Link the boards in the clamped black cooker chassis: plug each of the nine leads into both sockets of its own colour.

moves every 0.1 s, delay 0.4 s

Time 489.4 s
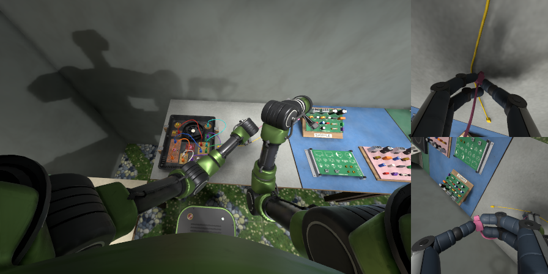C558 R595615344548582532431558456008t500486629i512510630m488512630e557650270 L565692362530595496478511597000t500510646i512489645m488501638e489635287

R499532497499500500500 L486473508501501502500
R500554495495496503500 L480453513505503507500
R500570494491490508500 L477438514509505514500
R500579495490484516500 L479427514513507520500
R498583497492480524500 L483423511516509525500
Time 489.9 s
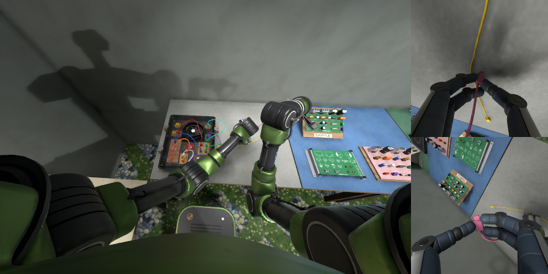C558 R595616344548582532431558457008t500486629i512510630m488512630e557651269 L564692362530595496478511597000t500510646i512489645m488502638e489635287

R495583500497479532500 L488421508518510528500
R491582503501481538500 L492420506519510530500
R487580507504486542500 L496419503519510529500
R485578509504491543500 L499420500518509527500
R486573509502496539500 L503426497514507522500
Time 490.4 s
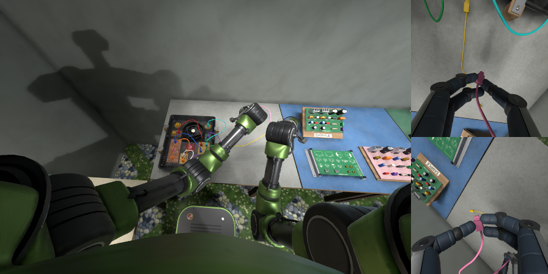C558 R595645343531591528432542440008t500486629i512510630m488512630e559654249 L556667369510599508485494599000t500510646i512489645m488502638e492633289

R489566508500499533500 L506434495510505516500
R493553505499500521500 L507448494506503510500
R496540502 L505461494
R498523500 L503477496
hold
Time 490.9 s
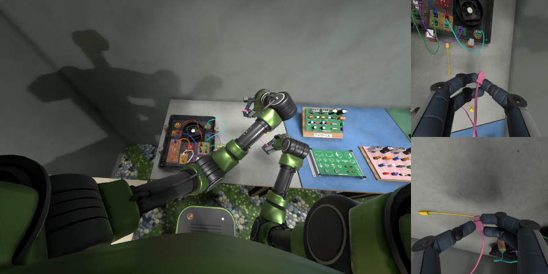C558 R588682347466589531432499427008t500486629i512510630m488512630e558655241 L554631371473589535508466594000t500510646i512489645m488502638e503625289

hold
hold
hold
Rt500503499i500498499m500497499
Rt500500501i500499500m500499500
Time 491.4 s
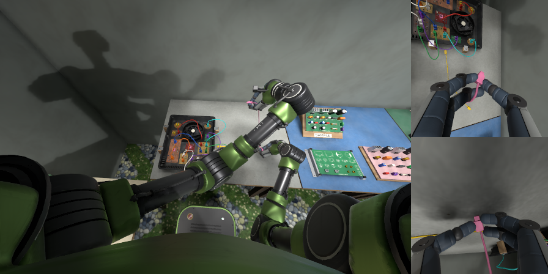C558 R586695348454584530433489427008t500486629i512510630m488512630e558655243 L556618369468586539512463592000t500510646i512489645m488502638e509619289

Rt500498500i500502500m500501500
Rt500497500i500503500m500503500
Rt500496499i500505500m500505500
Rt500495500i500508500m500506500
Rt500497500i500507500
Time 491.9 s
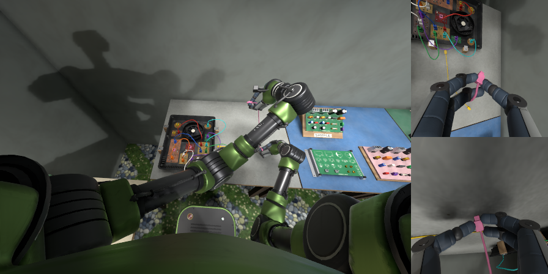C558 R586696348454584530433489427009t500485630i512510631m488512630e558655242 L556618370468586539512463592000t500510646i512489645m488502638e509619289

R499499499m500503501
hold
hold
R502495497
R507488494
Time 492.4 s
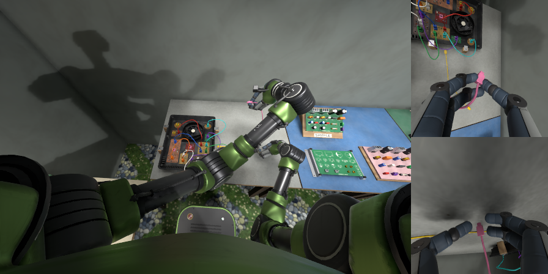C558 R586696348454584530433489427021t500480630i512518630m488518630e558655242 L556618370468586539512463592000t500510646i512489645m488502638e509619289

R507475493497503498500
R503461494492508495500
R496453497487513492500
R491453501485515491500
R488460503487514492500
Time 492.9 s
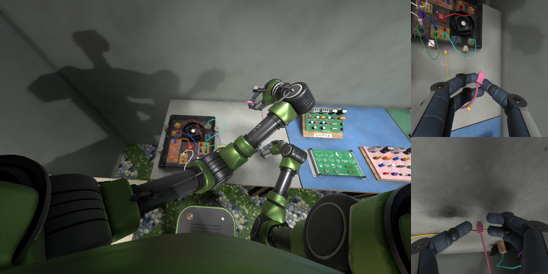C558 R588694347454584530433489427022t500480630i512519631m488519631e558655242 L556618370468586539512463592000t500510646i512489645m488502638e509619289

R489469503490510494500
R492479501
R496488500497502498500
hold
hold
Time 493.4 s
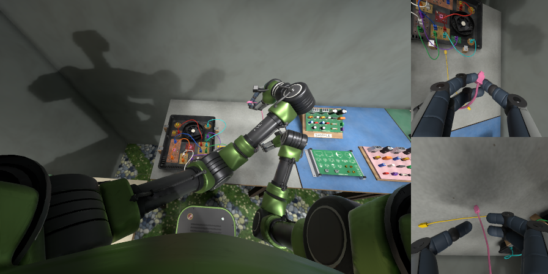C558 R587678346467592522421486441022t500480630i512519631m488519631e561654248 L556618370468586539512463592000t500510646i512489645m488502638e509619289

R499499500500500500500
hold
Rt500503502i500497501m500497501
hold
Rt500503502m500497501
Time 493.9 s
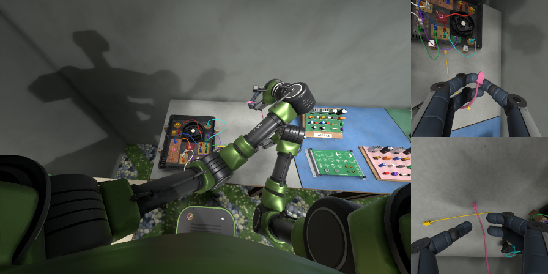C558 R585673347471594519417486445022t500480630i512519631m488519631e561654252 L556618369468586539512463592000t500510646i512489645m488502638e509619289

Rt500503502i500497501m500497501
Rt500503502i500497501m500498501
Rt500503502i500497501m500499501
Rt500503502i500497501m500500502
Rt500503502i500497501
Rt500501502i500497501m500501502
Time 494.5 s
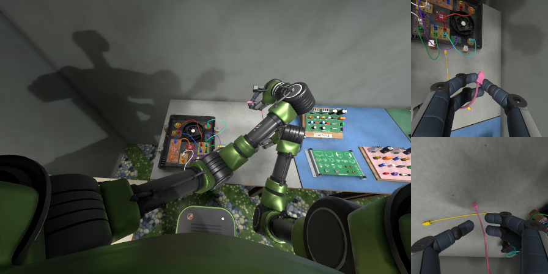C558 R585673347471594519417486445016t500483632i512516632m488516632e561654252 L556618369468586539512463592000t500510646i512489645m488502638e509619289

Rt500500503i500497501m500501502
Rt500498503i500497501m500501502
Rt500498503i500497501m500501502
Rt500497503i500497501m500502502
Rt500496503i500497501m500502502
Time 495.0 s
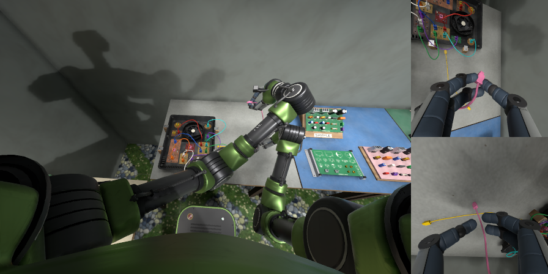C558 R585673347471594519417486445010t500487635i512512633m488516634e561654252 L556618369468586539512463592000t500510646i512489645m488502638e509619289

Rt500496503i500497501m500502502
Rt500496503i500497501m500502502
Rt500496503m500502502
Rt500496503i500499502m500502502
Rt500496503i500500502m500502502
Rt500496502i500501502m500502502
Ri500502502m500502502
Ri500502502m500503502
Ri500502502
Ri500502502m500503501
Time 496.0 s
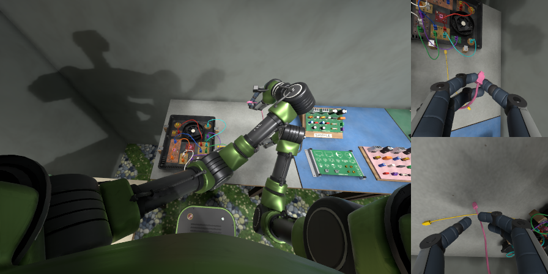C558 R585673347471594519417486445021t500476645i512506638m488522641e561654252 L556618369468586539512463592000t500510646i512489645m488502638e509619289

Ri500502502m500503501
Ri500502502m500502501
Ri500502502m500502501
Ri500502502m500502501
Ri500502502m500502501
R499501499501500501500i500505504m500504502
R501513501503501504500m500503502
R502528504506502507500
R502543508509503510500m500501501
R499549512511503512500
R494541513509502509500
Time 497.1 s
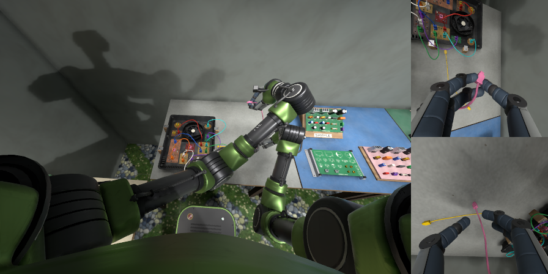C558 R585673347471594519418485445030t500475645i512514645m488530645e561654252 L556618369468586539512463592000t500510646i512489645m488502638e509619289

R489527513
R490513509
R493505505
hold
hold
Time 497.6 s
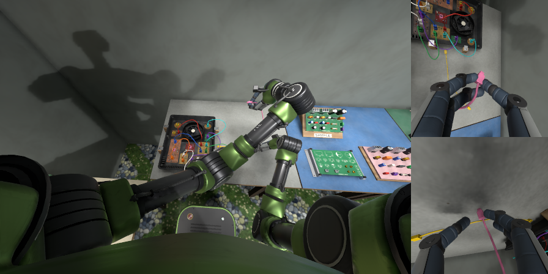C558 R585690352459586531418480446032t500475645i512516646m488531647e560655247 L556618370468586539512463592000t500510646i512489645m488502638e509619289

hold
R498498500499500501500
R497497500497501502500
hold
hold
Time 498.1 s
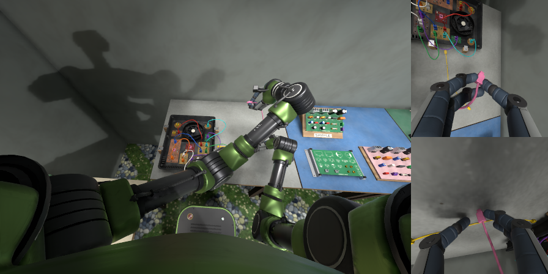C558 R583692354459585532418480446032t500475645i512516646m488531647e560654247 L556618370468586539512463592000t500510646i512489645m488502638e509619289

R499498499
hold
hold
hold
Rt500519499i500480491m500486501
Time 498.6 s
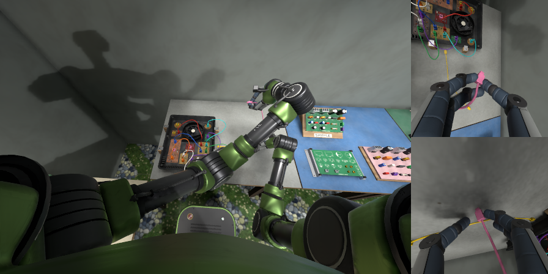C558 R582692354457585530418478447032t500475645i512516646m488531647e560654248 L556618369468586539512463592000t500510646i512489645m488502638e509619289

Rt500521497i500478489m500478494
Rt500521496i500479489m500477493
Rt500522493i500480487m500477491
Rt500524491m500482493
Rt500522492i500478487m500486495
Ri500476486
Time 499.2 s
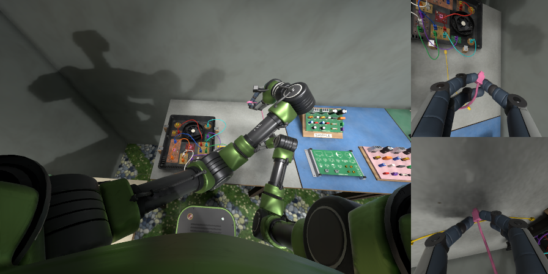C558 R582691354457585530418477447013t500484646i512507643m488522647e560654248 L556618370468586539512463592000t500510646i512489645m488502638e509619289

Rt500519492
hold
hold
hold
hold
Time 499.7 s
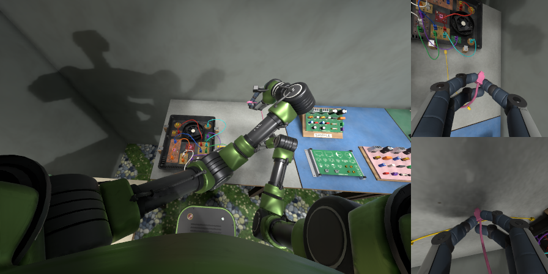C558 R582691354457585530418478447000t500489646i512510643m488498638e560654248 L556618370468586539512463592000t500510646i512489645m488502638e509619289

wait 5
R493486499 L488499497
R486471499500499500500 L475500496500500499500
R477451499 L459501494500499498500
R470438498500498500500 L448502493499498496500
R462431497501497501500 L442502492498497493500
R456432496502495501500 L439503492497495491500
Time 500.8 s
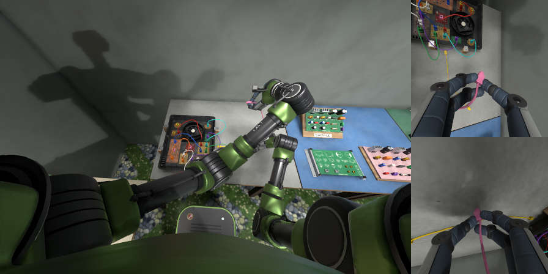C558 R582691354457585530418477447000t500489647i512509643m488497638e560654248 L555618369468586539512463592000t500510646i512489645m488502638e509619289

R448438496502494501500 L439503492496494489500
R442444495502493502500 L438503492495493487500
R435452494502493502500 L438503493494492485500
R430460494502492502500 L438504493494492484500
R426467493502492502500 L438506493494491483500
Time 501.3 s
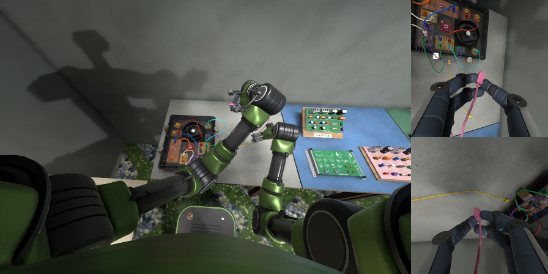C558 R567664353456585529420478444000t500488647i512509643m488497637e561654252 L532619366474590536505464593000t500510646i512489645m488502638e497630288

R423472494502491502500 L438508492493491482500
R422476494503491502500 L439511492493491481500
R421479495503491502500 L439513492493491481500
R421482497503492502500 L440515492493490481500
R420485499502492502500 L441516492493490481500
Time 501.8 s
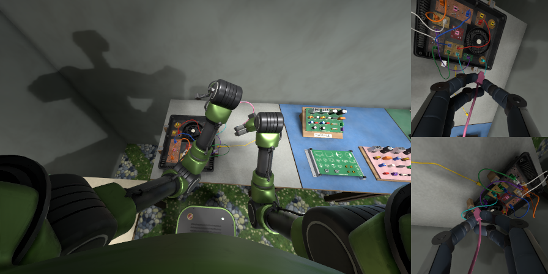C558 R542647351452583527426479436000t500488647i512509643m488497637e558653259 L510621364490596527489472595000t500510646i512489645m488502638e482638288

R420490500502492502500 L441518492493490482500
R421497502503492503500 L442520493494491482500
R427514502503493502500 L443522493494491483500
R438532502502493502500 L444523492494492484500
R459554501502494502500 L445524492495492485500
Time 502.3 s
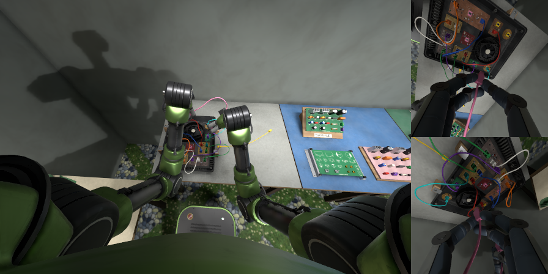C558 R506638350447581524436480426000t500488647i512509643m488497637e549651266 L483628360517597517468489594000t500510646i512489645m488502638e464645287

R481568500502495502500 L445525492495493486500
R500578499 L446525492496494488500
R510578498501498501500 L447524493497495490500
R511566498 L451522493498496493500
R508550498 L456520494
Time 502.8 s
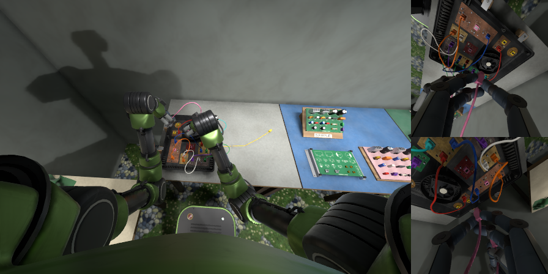C558 R479649351443579521444481419000t500488647i512509643m488496637e541649267 L459638357539591513456507590000t500510646i512489645m488502638e449650278

R505534499 L465516495
R504523499 L474512496
R503512499 L486506497
L494502498
L499500498500500500500
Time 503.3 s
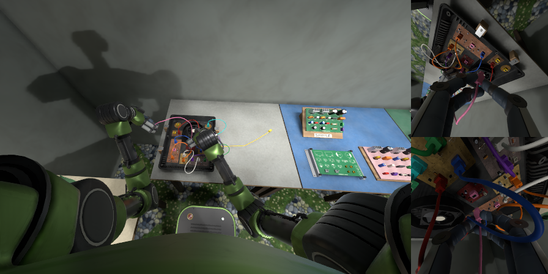C558 R481677351441579520447481418000t500488647i512509643m488496637e549653256 L438647355549586512452516586000t500510646i512489645m488502638e441652271

hold
L501499499
hold
hold
hold
R502499499 L503499499
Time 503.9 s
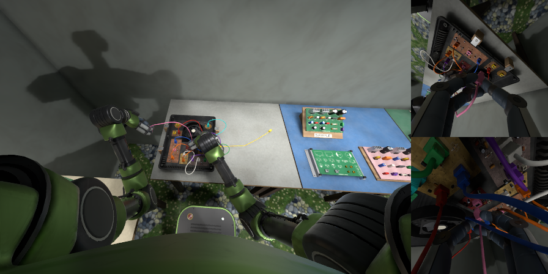C558 R482681351442579520446481418000t500488647i512509643m488496637e551653254 L433650354550586512452516586000t500510646i512489645m488502638e440652269

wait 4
R497503500500501501500
R495507500
R494508499500503501500
R496506499500504501500
R497504499500506501500
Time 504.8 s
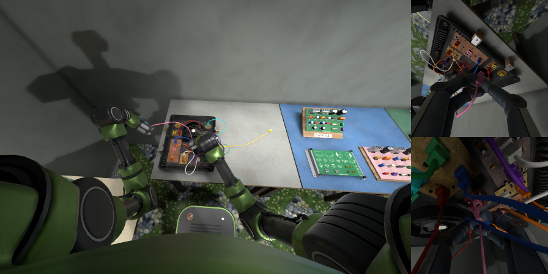C558 R482681351442579520446481418000t500488647i512509643m488496637e551653254 L433650354549586512452516586000t500510646i512489645m488502638e440652269

R498504499500508500500
R499503499500509500500
R501502499500508500500
R501502499500499500500
R501503499500489500500
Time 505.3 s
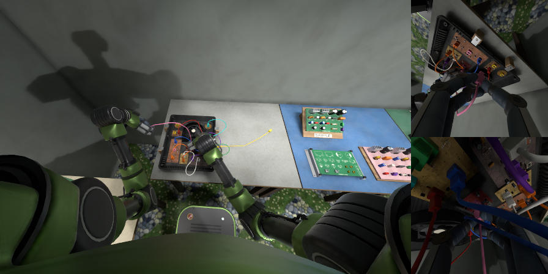C558 R480684351441578522444480420000t500488647i512509643m488496637e550653254 L433650354550586512452516586000t500510646i512489645m488502638e440652269

R501504500500481500500
R502504500500481500500
R501505499500492500500
R501506499500506500500
R501507498500510500500
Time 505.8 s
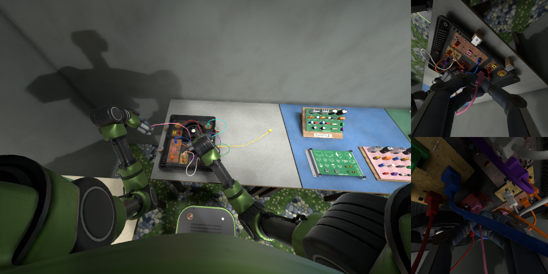C558 R480684351443578526438480424000t500488647i512509643m488496637e550653254 L433650354550586512452516586000t500510646i512489645m488502638e440652270

R501508499
R501509499
R501510499500499499500
R501512499500498499500
R502514499
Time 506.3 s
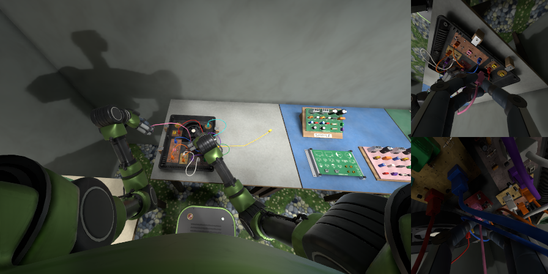C558 R480686351440578520446480418000t500489647i512509643m488496637e550653254 L433650354549586512452516586000t500510646i512489645m488502638e440652270

hold
R502512498
R502507498
R502502498
R502501498
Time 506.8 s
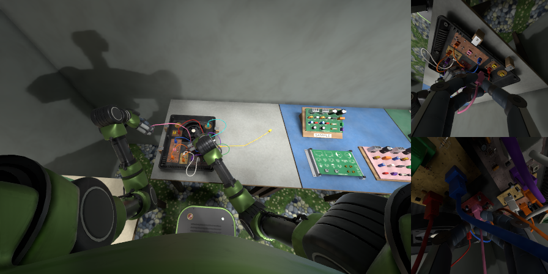C558 R479687352440577522446481418000t500489646i512510642m488496637e550654255 L433650355549586512452516586000t500510646i512489645m488502638e440652270

hold
hold
hold
hold
hold
